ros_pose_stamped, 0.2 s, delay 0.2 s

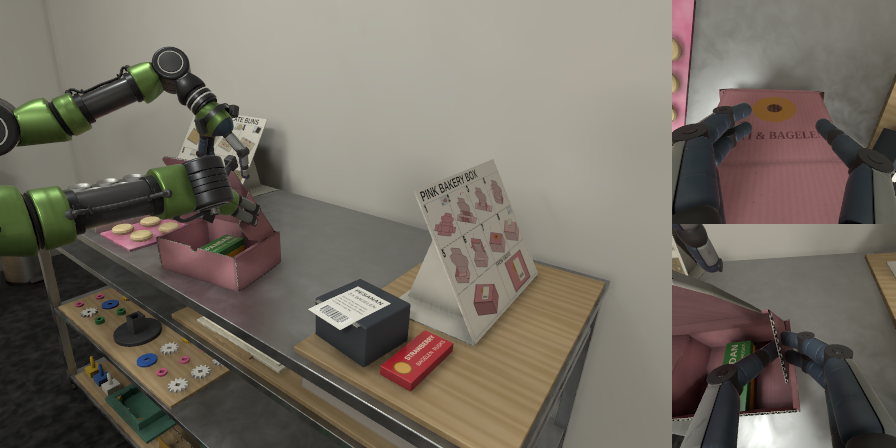R 617 -67 156, 77 31 -56, 35 -94 -4, 0, tips 0 -10 144, 12 3 144, -12 6 144. L 640 47 224, 25 -1 -97, 30 -95 9, 71, tips 0 45 146, 12 -43 147, -12 -43 147. Base. Camera 190 -832 463, 62 70 -35, 76 -65 2
right_pose: {position: {x: 0.6170, y: -0.0674, z: 0.1559}, orientation: {x: -0.870, y: -0.147, z: -0.460, w: 0.101}}
right_gripper: {position: 0.0000}
right_thumb: {thumb_x: 0.0000, thumb_y: -0.0095, thumb_z: 0.1437}
right_index: {index_x: 0.0115, index_y: 0.0033, index_z: 0.1439}
right_middle: {middle_x: -0.0115, middle_y: 0.0064, middle_z: 0.1437}
left_pose: {position: {x: 0.6403, y: 0.0474, z: 0.2245}, orientation: {x: 0.979, y: 0.157, z: 0.126, w: 0.025}}
left_gripper: {position: 0.0708}
left_thumb: {thumb_x: 0.0000, thumb_y: 0.0446, thumb_z: 0.1457}
left_index: {index_x: 0.0115, index_y: -0.0432, index_z: 0.1467}
left_middle: {middle_x: -0.0115, middle_y: -0.0434, middle_z: 0.1466}
base: {forward: 0.0000, left: 0.0000, turn_left: 0.000}

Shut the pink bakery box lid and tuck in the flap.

right_pose: {position: {x: 0.6176, y: -0.0676, z: 0.1556}, orientation: {x: -0.869, y: -0.147, z: -0.461, w: 0.101}}
right_thumb: {thumb_x: 0.0000, thumb_y: 0.0086, thumb_z: 0.1346}
right_index: {index_x: 0.0115, index_y: -0.0199, index_z: 0.1286}
right_middle: {middle_x: -0.0115, middle_y: -0.0003, middle_z: 0.1405}
left_pose: {position: {x: 0.5279, y: 0.0662, z: 0.2834}, orientation: {x: 0.961, y: 0.194, z: 0.197, w: 0.030}}
left_gripper: {position: 0.0719}
left_thumb: {thumb_x: 0.0000, thumb_y: 0.0456, thumb_z: 0.1456}
left_index: {index_x: 0.0115, index_y: -0.0435, index_z: 0.1465}
left_middle: {middle_x: -0.0115, middle_y: -0.0444, middle_z: 0.1469}
base: {forward: 0.0001, left: -0.0002, turn_left: 0.000}
